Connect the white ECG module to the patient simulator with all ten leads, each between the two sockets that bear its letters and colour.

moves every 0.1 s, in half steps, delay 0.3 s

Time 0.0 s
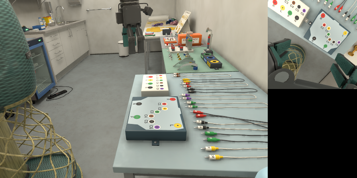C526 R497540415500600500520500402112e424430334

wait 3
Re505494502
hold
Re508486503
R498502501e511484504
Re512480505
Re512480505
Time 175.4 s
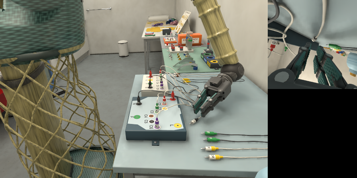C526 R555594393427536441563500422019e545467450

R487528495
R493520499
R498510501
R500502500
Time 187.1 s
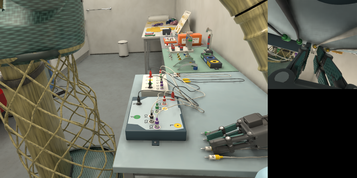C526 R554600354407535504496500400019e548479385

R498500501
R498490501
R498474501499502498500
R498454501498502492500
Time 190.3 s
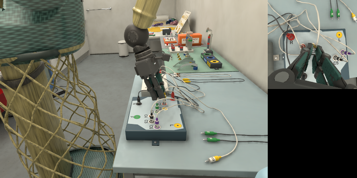C526 R518582403531594486457500410011e542415402

hold
hold
hold
hold
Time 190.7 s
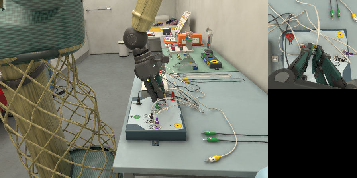C526 R518583403532594485457500410011e542416402

hold
hold
hold
hold
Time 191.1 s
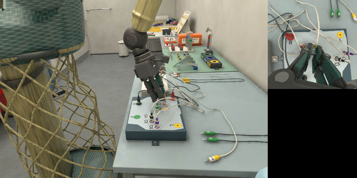C526 R518583403532594485457500410011e542416402

hold
R500502500
R500506500
R500510500
R500510500
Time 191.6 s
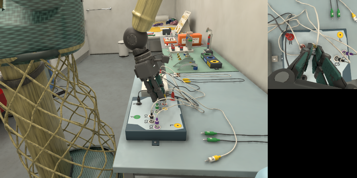C526 R518583403532594485457500410011e542417402

R500510500
R501510502
R501512502
R500512500
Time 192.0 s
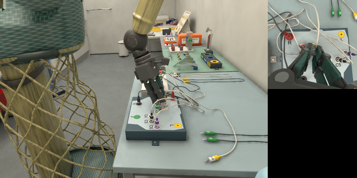C526 R518586403532594485457500410011e543419402

R500512500
R500514500
R500514500
R500516500
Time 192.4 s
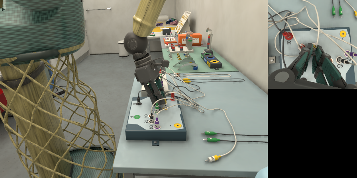C526 R518588403532594485457500410011e544422402

R500520500
R500522500
R500520500
R500500500501500502500
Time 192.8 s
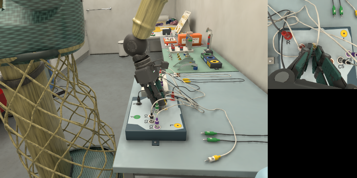C526 R518589403533593484457500410011e545424403

R500498500502500504500
hold
hold
hold
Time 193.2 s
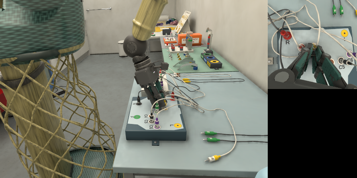C526 R518590403532593485457500410011e545424402

hold
R499500503501500502510
R499500503501500502508
R500500500
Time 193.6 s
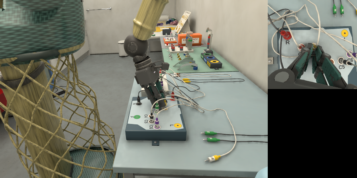C526 R518590403532593485457500410011e545424402

hold
hold
hold
hold
hold
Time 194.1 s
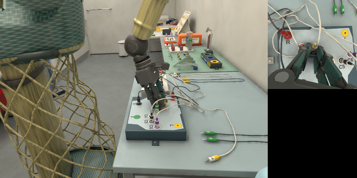C526 R518590403531594485457500410019e545423402

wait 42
R500492500501498502500
R502476499502498504500
R504456498504496509500
R503432496507492514500
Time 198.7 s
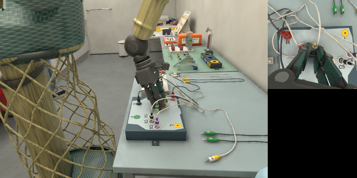C526 R518589403531594486458500409019e544423402

R508416494510488520500
R513408487510486524500
R519418475511486528500
R527444464511486532500
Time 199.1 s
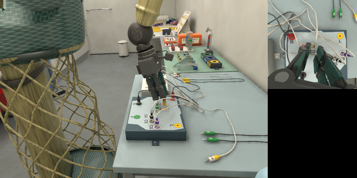C526 R520576402523597492463501407019e535403397

R534468452510484533500
R537486444506484535500
R540498440503486534500
R540504440502486535500
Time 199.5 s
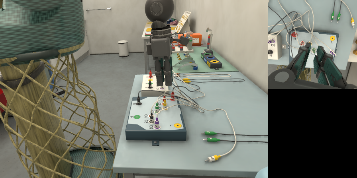C526 R525563395501600502474502404019e522384391

R541504438502484535500
R542506437499484534500
R540508440499484534500
R540508440499484534500
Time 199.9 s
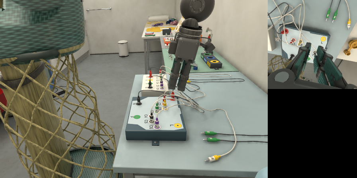C526 R534563381474597503485499401019e526388391

R542508439499484534500
R541510442501484533500
R541512442499484534500
R540516445499484534500
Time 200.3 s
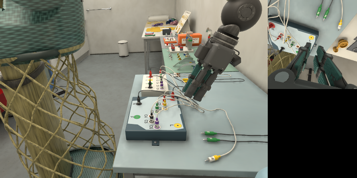C526 R543564367450587498498497400019e534401392

R535522449498484532500
R531530454496482533500
R527542460496482533500
R523554469496482533500
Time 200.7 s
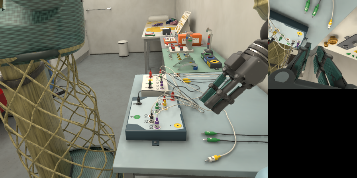C526 R551568355431571491510498401019e542420391

R513564476495484531500
R506572486494484528500
R501570493494486525500
R497560499494488519500
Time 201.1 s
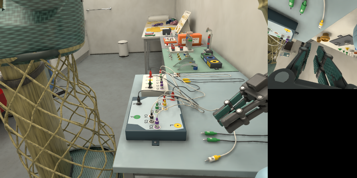C526 R556579347417551480523500403019e549447393

R496546500495492513500
R496528502497496508500
R496514502499498503500
hold
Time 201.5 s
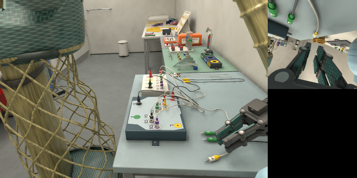C526 R557592345412537471531500405019e551469397

R498500501
hold
hold
R489508501500502500500
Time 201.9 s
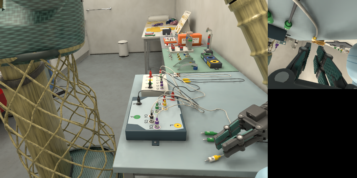C526 R556594345412536470532500405019e551472398

R480516501500504500500
R479524499
R487526500500502500500
R494520501
R498510501
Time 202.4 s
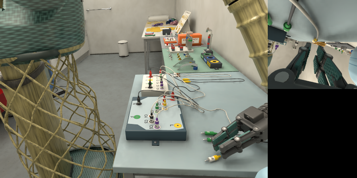C526 R554596345411536472531500405019e550474397

hold
hold
R498502501500500500481
hold
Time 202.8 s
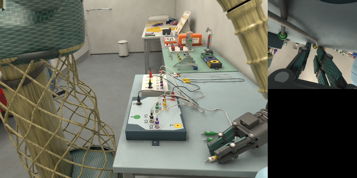C526 R552600345411535472530500405019e550476396

hold
hold
R500492500
R500476500
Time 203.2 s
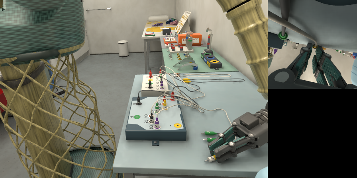C526 R552600346411535472530500405011e550477396

R497452499502500495500
R496428500505502487500
R493410499507502479500
R492400497510504475500
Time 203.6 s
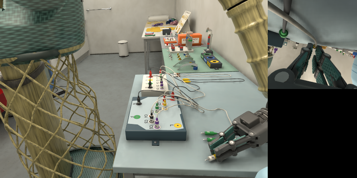C526 R552597345411536472530500405011e551470397

R492396502511506472500
R490396507513510471500
R487404524515510472500
R484420548519512471500
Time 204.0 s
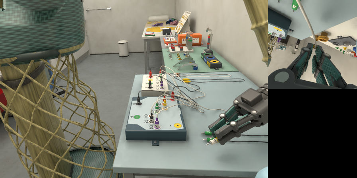C526 R551577345418552477528501404011e548438393

R480444572517512471500
R480470590517510476500
R481490601516508479500
R481498603515508481500
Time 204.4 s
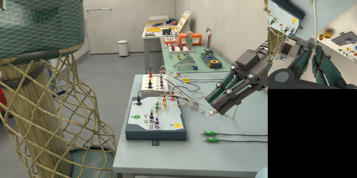C526 R548559352431571490522507403011e537408387

R479502602515508481500
R479502602516506479500
R480502604516506479500
R481502605515506481500
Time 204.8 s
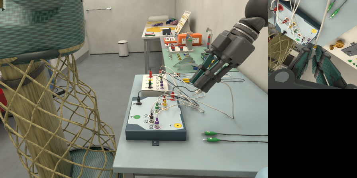C526 R544556374443582502518515403011e530397387

R482504605514504480500
R481506603514504480500
R480504604513504480500
R480504604512502479500
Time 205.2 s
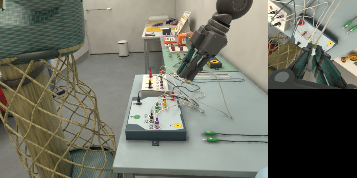C526 R539557397456589513517523404011e526390386

R481506605512502479500
R481506605510502479500
R481506603509500478500
R481506605506500477500
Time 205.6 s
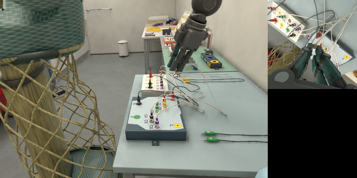C526 R535558419471593522520528406011e524388387

R481504605502502477500
R481504607497500475500
R481506607491500473500
R481506603489502474500e483492660
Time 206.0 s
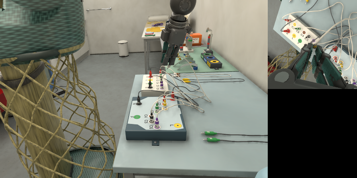C526 R531559442487596526524529407011e526387399

R483514597487504473500e479506657
R483536588485504469500e489534650
R486560571486504467500e507566628
R493576544490504471500e531590581
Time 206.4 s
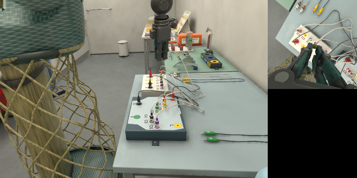C526 R528560464506598519527517405011e522386433

R496578520496504478500
R499566503499502485500
R500548500502500490500
R498530501502500495500
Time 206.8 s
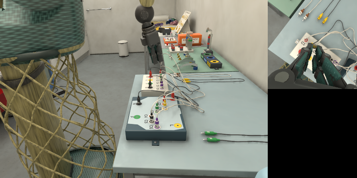C526 R525573478527596509526502403011e527403453

R498516501501500497500
hold
hold
hold
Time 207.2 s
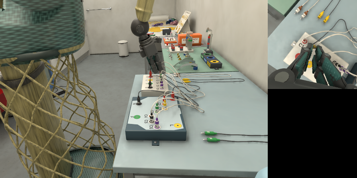C526 R525582478534594509525501403011e531412454

R500502500
R499506503
R499510503
R500510500
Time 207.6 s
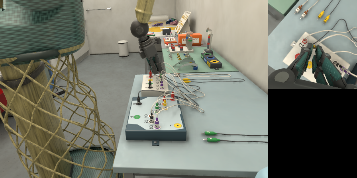C526 R525583478534594510525501403011e532413454

R500510500
R500510500
R500510500
R500510500
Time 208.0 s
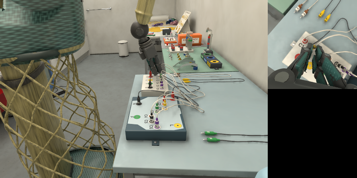C526 R525585478534594510525501403011e533415455

R500512500
R500514500
R500516500
R500516500
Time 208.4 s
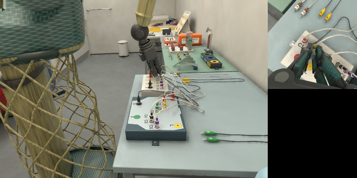C526 R525587478534593510525501403011e534417455

R499520498
R499522498
R500524500
R500522500
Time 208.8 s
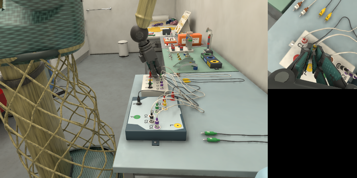C526 R525588478536593510525501403011e534419455

R498520501
R498520501
R500500500501500502500
R500500500499500503500
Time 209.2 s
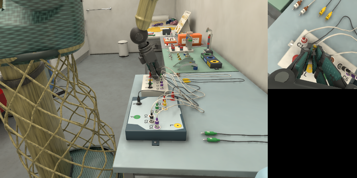C526 R525590478536593510525501403011e535421455

hold
hold
hold
hold
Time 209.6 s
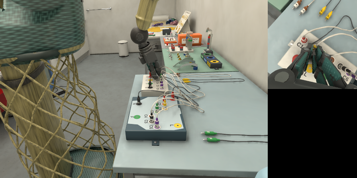C526 R525590478535593510525501403011e535420455

R498502501501500502510
R498502501501500502508
hold
hold
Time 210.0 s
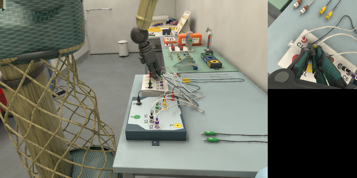C526 R525590478535593510525501403011e535420455

R500496500499500503500
R500484500499502507500
R501464502500502513500
R503444501504502522500
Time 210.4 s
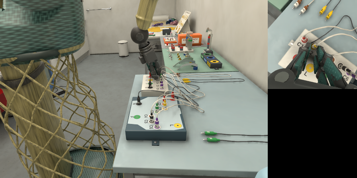C526 R525590478534594510525501403019e535420455

R502432499512502530500
R504432498518502531500
R506438499518502531500
R513446503519504533500
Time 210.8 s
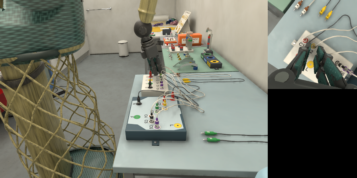C526 R525581478522597511523506403019e531405446

R516454510517506534500
R522462514514508533500
R530472516508508534500
R537482522502508535500
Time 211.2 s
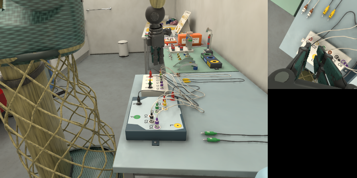C526 R527568478499597524517524404019e530395430

R544492530496508533500
R548500534493506535500
R550506533490504534500
R552508533490504534500
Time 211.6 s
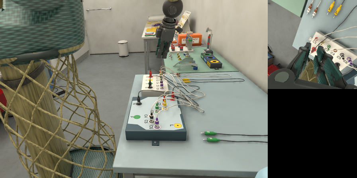C526 R534562482477593529504531405019e527394438

R550510533487504533500e520566546
R549512532487502533500e530576525
R549516532487500533500e540588505
R548520530487500533500e543602501
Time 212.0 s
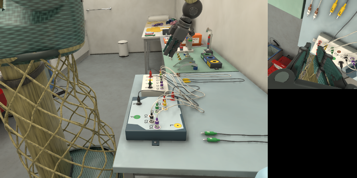C526 R545564489454586524493523403019e529406453

R545526527488500535500
R539534525491498536500
R534544523494498534500
R528556520496500533500
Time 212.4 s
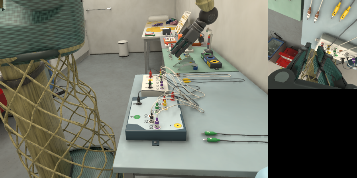C526 R556567496434573515489510401019e537427456

R518564514496502533500
R509570509499502530500
R503568505502504526500
R498560501503504521500
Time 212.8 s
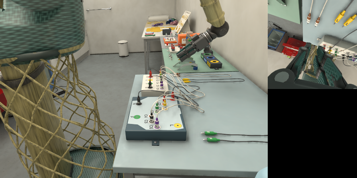C526 R564577500417554511489502401019e542459457

R496546497503504514500
R497528499502504508500
R498514501
R498506501
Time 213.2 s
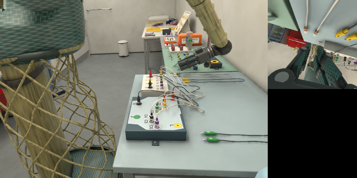C526 R564591501408538512487500401019e541485454

R498502501500500500500
hold
hold
R491508504500502500500
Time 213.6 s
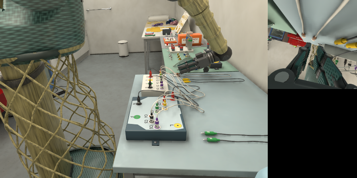C526 R564594501408536514485500401019e541488454

R480516510500504500500
R480524510
R489528505
R495522503
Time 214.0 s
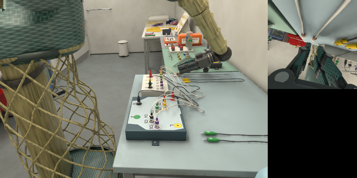C526 R563595501408536514484500401019e541488454

R498510501
hold
hold
R500502500500500500481
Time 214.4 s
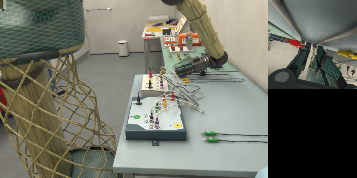C526 R561600502408535515484500401019e540492454

hold
hold
hold
R498492501
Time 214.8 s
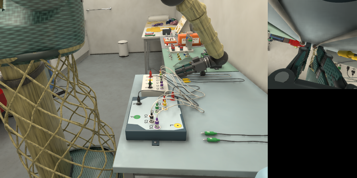C526 R561600502408535515484500401011e540493454

R497478499
R498456501498500492500
R497438499497502481500
R495426498497502472500
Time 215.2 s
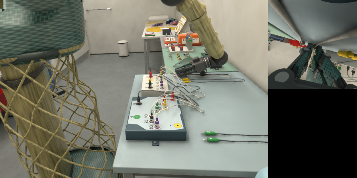C526 R560599503408535515484500401011e540490454

R492420497498502468500e508338489
R490418498498504465500e499336480
R490418498500506464500e484336486
R487424495503508465500e473348491
